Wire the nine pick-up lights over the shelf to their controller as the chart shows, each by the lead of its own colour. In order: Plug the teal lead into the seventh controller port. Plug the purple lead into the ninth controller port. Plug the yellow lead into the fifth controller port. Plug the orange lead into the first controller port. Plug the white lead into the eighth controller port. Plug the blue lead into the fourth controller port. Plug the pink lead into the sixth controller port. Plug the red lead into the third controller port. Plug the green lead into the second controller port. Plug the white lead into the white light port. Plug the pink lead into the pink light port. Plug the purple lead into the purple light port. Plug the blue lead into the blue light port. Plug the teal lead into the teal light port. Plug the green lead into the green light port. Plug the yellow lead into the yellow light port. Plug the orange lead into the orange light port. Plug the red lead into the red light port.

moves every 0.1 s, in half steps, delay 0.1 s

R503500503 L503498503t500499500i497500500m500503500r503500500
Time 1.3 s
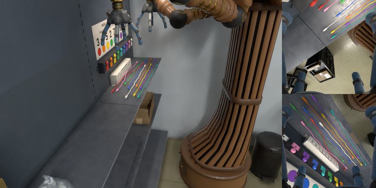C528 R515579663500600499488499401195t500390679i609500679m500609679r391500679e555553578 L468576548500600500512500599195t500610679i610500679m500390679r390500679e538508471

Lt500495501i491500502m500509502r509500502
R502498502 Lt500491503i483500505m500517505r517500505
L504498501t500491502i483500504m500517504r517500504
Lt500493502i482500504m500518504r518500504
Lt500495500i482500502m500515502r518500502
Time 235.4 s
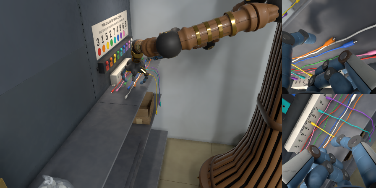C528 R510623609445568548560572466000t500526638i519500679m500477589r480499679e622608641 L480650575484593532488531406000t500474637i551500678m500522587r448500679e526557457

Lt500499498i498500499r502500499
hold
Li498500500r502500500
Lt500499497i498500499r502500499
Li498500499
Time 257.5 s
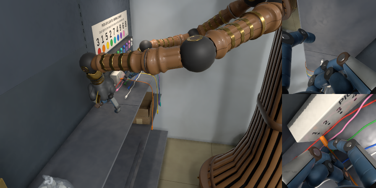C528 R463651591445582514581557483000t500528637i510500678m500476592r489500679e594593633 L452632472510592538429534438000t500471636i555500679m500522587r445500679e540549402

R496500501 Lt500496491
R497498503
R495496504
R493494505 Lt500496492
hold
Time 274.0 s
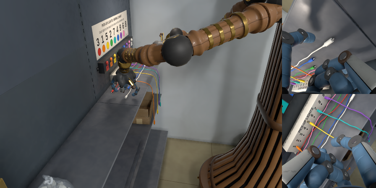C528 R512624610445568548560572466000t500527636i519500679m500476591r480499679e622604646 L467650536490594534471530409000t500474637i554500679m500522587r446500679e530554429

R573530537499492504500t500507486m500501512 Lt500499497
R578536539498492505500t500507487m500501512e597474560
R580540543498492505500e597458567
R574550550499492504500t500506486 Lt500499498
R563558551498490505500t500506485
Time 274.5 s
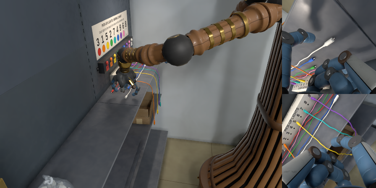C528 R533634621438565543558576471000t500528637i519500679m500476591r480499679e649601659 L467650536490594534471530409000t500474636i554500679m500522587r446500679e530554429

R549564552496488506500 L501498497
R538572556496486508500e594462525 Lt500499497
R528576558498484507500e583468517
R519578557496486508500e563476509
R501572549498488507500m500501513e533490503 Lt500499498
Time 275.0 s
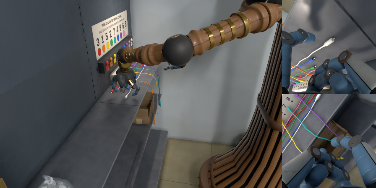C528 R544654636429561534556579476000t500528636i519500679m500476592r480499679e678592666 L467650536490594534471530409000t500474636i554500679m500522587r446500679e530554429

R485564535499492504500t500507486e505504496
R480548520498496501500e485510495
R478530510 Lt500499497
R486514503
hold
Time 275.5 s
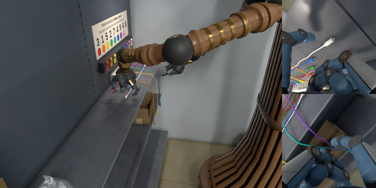C528 R539668643425560530555580478000t500528636i519500679m500475592r480499679e681593665 L467650537490594534471530409000t500474636i554500679m500522587r446500679e530554429

Lt500499498
hold
hold
Lt500499497
Rt500507487 Lt500499498
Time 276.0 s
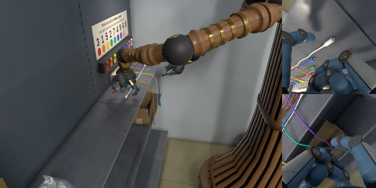C528 R539668643425560530555580478000t500528636i519500679m500475592r480499679e681593665 L467650536490594534471530409000t500474637i554500679m500522587r446500679e530554429

R501498497t500507486 Lt500499497
Lt500499498
R501496497t500506485
hold
Lt500499497
R494504496
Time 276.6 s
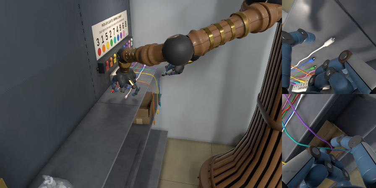C528 R539668643425560530555580478000t500528636i519500679m500475591r480499679e680593665 L467650536490594534471530409000t500475637i554500679m500522587r446500679e530554429

R481514494501500502500
R470520494t500507486 Lt500499498
R466522495
R472522500
R480516503 Lt500499497
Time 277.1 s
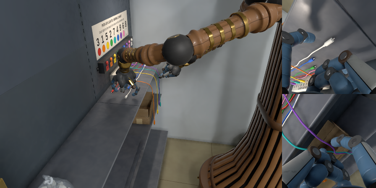C528 R531674643425559530555581478000t500528636i519500679m500475592r480499679e673597663 L467650537490594534471530409000t500475637i554500679m500522587r446500679e530554429

R490508502501500502500 Lt500499498
R497500499 Lt500499497
Lt500499498
hold
hold
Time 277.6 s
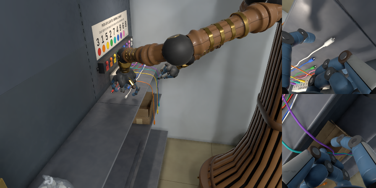C528 R530675644425558530554581478000t500528636i519500679m500475592r480499679e672598662 L467650536490594534471530409000t500475637i554500679m500522587r446500679e530554429

Lt500499497
Rt500507487i493500500r507501500 Lt500499498
Rt500507486i493500499 Lt500499497
Ri491500498r509500498 Lt500499498
Ri489500496r511500495
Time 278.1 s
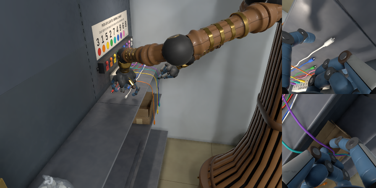C528 R529675644425558530554581478000t500528636i514500678m500475592r485500679e672598662 L467650537490594534471530409000t500475636i554500679m500522587r446500679e530554429

Rt500506485i490500496r511500495
Lt500499497
Rr508500496 Lt500499498
Rt500507488 Lt500499497
Lt500499498
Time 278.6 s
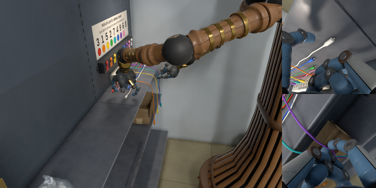C528 R529675644425558530554581478000t500527636i510500678m500475592r489500678e672598663 L467650536490594534471530409000t500475637i554500679m500522587r446500679e530554429

hold
hold
Rt500506486 Lt500499497m500500502
Rt500506485 Lt500499498
Lt500499497
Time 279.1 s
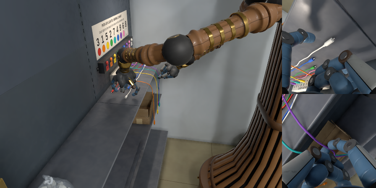C528 R530675644425558530554581478000t500528636i510500678m500475592r489500678e672598663 L467650536490594534471530409000t500475636i554500679m500522587r446500679e530554429

Rt500506488 Lt500499498
R503498501
R505492509499502498500
R507486519499506496500t500507487e496492508 Lt500499497
R507480525496510495500t500507486e495488510 Lt500499498
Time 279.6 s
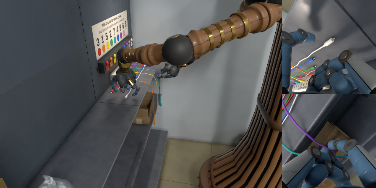C528 R530674645426559531555581477000t500528637i510500678m500475592r489500678e672597663 L467650536490594534471530409000t500475637i554500679m500522588r446500679e530554429

R509476531495512493500t500506485e492482514 Lt500499497
R509472537495512493500 Lt500499498
R511470541495514493500t500506488
R511466543495516491500
R509464543494516489500 Lt500499497
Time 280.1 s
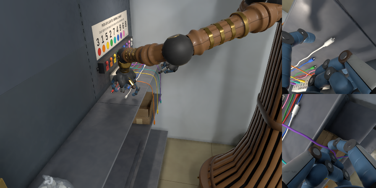C528 R533668656434565536556576466000t500528637i510500678m500475592r489500678e672592667 L467650537490594534471530409000t500475637i554500679m500522588r446500679e530554429

R508460544494516489500t500507487 Lt500499498
R507458542495518491500t500507486e483478517 Lt500499497
R506456538495518491500t500506485e480480514 Lt500499498
R504456535497516491500e476476515
R503456531497514491500t500506488e473474514
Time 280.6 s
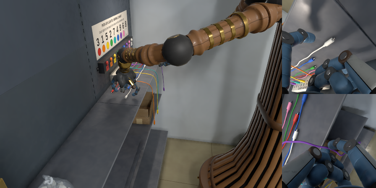C528 R535657668446573542556568453000t500527636i510500678m500476592r489500678e670584673 L467650537490594534471530409000t500475637i554500679m500522588r446500679e530554429

R502460529495514491500 Lt500499497
R501464525495512493500 Lt500499498
R501470519498510494500t500507487 Lt500499497
R501474515499508496500t500507485 Lt500499498
R503482509499506496500
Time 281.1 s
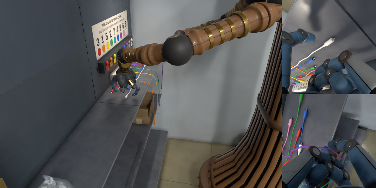C528 R536648675456578544554563444000t500528637i510500678m500475592r489500678e666578676 L467650537490594534471530409000t500475636i554500679m500522588r446500679e530554429

R501490504499504498500
R502496499t500506488 Lt500499497
Lt500499498
Lt500499497
Rt500507487 Lt500499498
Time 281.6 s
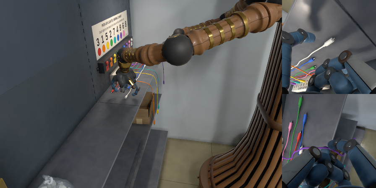C528 R536646677458579545554562442000t500528637i510500678m500476592r489500678e664576677 L467650537490594534471530409000t500475637i554500679m500522588r446500679e530554429

Rt500507485
hold
Lt500499497
Rt500506488 Lt500499498
Lt500499497
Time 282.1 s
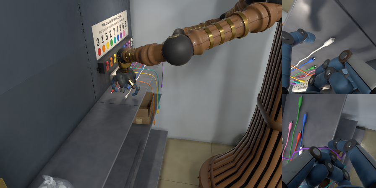C528 R536646677458579545554562443000t500528637i510500678m500476592r489500678e664576677 L467650537490594534471530409000t500475637i554500679m500522588r446500679e530554429

Lt500499498
Rt500507487
Rt500507485
Lt500499497
Lt500499498
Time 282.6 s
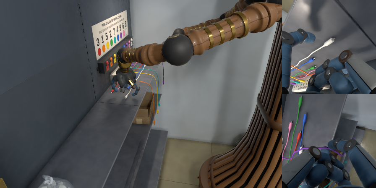C528 R536646677458579545554562443000t500528636i510500678m500476592r489500678e664576677 L467650537490594534471530409000t500475637i554500679m500522588r446500679e530554429

Rt500506488 Lt500499497
Lt500499498
hold
Rt500507487
Rt500507485 Lt500499497
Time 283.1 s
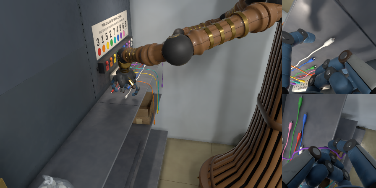C528 R536646677458579545554562443000t500528637i510500678m500475592r489500678e664576677 L467650537490594534471530409000t500475637i554500679m500522588r446500679e530554429

Lt500499498
Lt500499497
Rt500506488 Lt500499498
Lm500500502
hold
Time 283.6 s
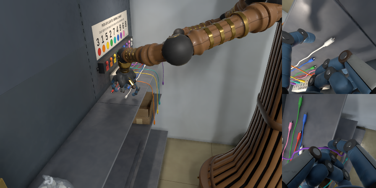C528 R536646677458579545554562443000t500528637i510500678m500476592r489500678e664576677 L467650537490594534471530409000t500475637i554500679m500522588r446500679e530554429

Rt500507487 Lt500499497
Rt500507485 Lt500499498
Lt500499497
Lt500499498
Rt500506488
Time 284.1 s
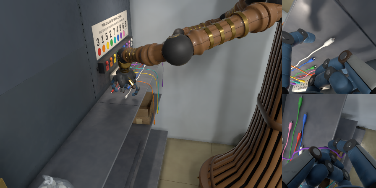C528 R536646677458579545554562443000t500527636i510500678m500476593r489500678e664576677 L467650537490594534471530409000t500475637i554500679m500522588r446500679e530554429

hold
Lt500499497
Rt500507487 Lt500499498
Rt500507485 Lt500499497
Lt500499498
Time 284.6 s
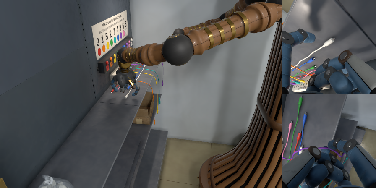C528 R536646677458579545554562443000t500528637i510500678m500475592r489500678e664576677 L467650537490594534471530409000t500475637i554500679m500522589r446500679e530554429

hold
Rt500506488
Lt500499497
Lt500499498
Rt500507487 Lt500499497
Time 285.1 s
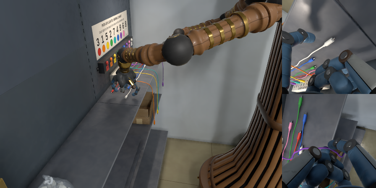C528 R536646677458579545554562443000t500528637i510500678m500476592r489500678e664576677 L467650537490594534471530409000t500475637i554500679m500522589r446500679e530554429

Rt500507485 Lt500499498
hold
hold
Rt500506488 Lt500499497
Lt500499498
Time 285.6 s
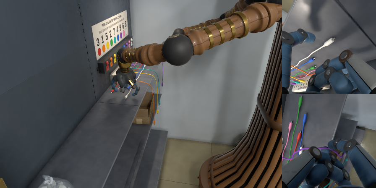C528 R536646677458579545554562443000t500528637i510500678m500476593r489500678e664576677 L467650537490594534471530409000t500475637i554500679m500522588r446500679e530554429

Lt500499497
Rt500507487 Lt500499498
Rt500507485
hold
Lt500499497
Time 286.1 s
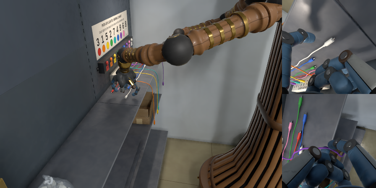C528 R536646677458579545554562443000t500528637i510500678m500476592r489500678e664576677 L467650537490594534471530409000t500475637i554500679m500522589r446500679e530554429

Rt500506488 Lt500499498
Lt500499497
Lt500499498
Rt500507487
Rt500507485
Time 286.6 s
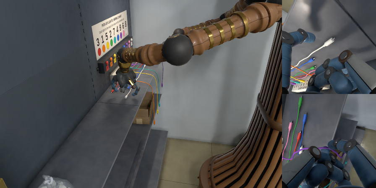C528 R536646677458579545554562443000t500528637i510500678m500475592r489500678e664576677 L467650537490594534471530409000t500475637i554500679m500522589r446500679e530554429

Lt500499497
Lt500499498
Rt500506488 Lt500499497
Lt500499498
Rt500507488
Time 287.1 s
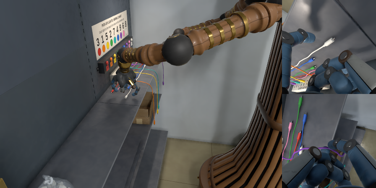C528 R536646677458579545554562443000t500528637i510500678m500476593r489500678e664576677 L467650537490594534471530409000t500475637i554500679m500522589r446500679e530554429

Rt500507487
Rt500507485 Lt500499497
Lt500499498
Lt500499497
Rt500506488 Lt500499498
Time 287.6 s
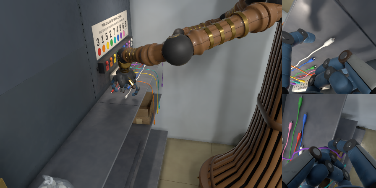C528 R536646677458579545554562443000t500528637i510500678m500476593r489500678e664576677 L467650537490594534471530409000t500475637i554500679m500522589r446500679e530554429

hold
hold
R502500495t500507487 Lt500499497
R503504490501498502500t500507485 Lt500499498
R502508487503496503500
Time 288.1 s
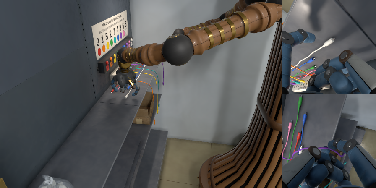C528 R536647676457578545554562443000t500528637i510500678m500476592r489500678e665577677 L467650537490594534471530409000t500476637i554500679m500522589r446500679e530554429

R503512484503496503500
R502518482503494503500t500506488 Lm500500502
R501524478504492505500
R501528474505490507500 Lt500499497
R502532471505488507500t500507487 Lt500499498
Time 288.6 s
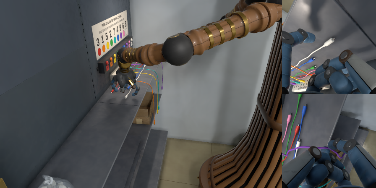C528 R535652672452575545555566448000t500528637i510500678m500476592r489500678e666580675 L467650537490594534471530409000t500475637i554500679m500522589r446500679e530554429

R501534468505488509500t500507485 Lt500499497
R500538464506486511500 Lt500499498
R500542464506484511500e515536477
R500540464508484510500t500506488
R500536464508484510500 Lt500499497
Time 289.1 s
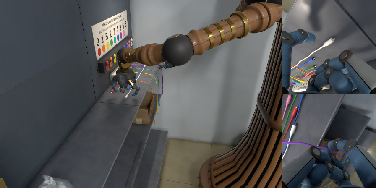C528 R534663663440569542555573459000t500527637i510500678m500476593r489500678e670587671 L467650537490594534471530409000t500475637i554500679m500523589r446500679e530554429

R499532468506486511500 Lt500499498
R499526475505488509500t500507487 Lt500499497
R500522477505488507500t500507485 Lt500499498
R501518480505490507500
R501514485503492508500
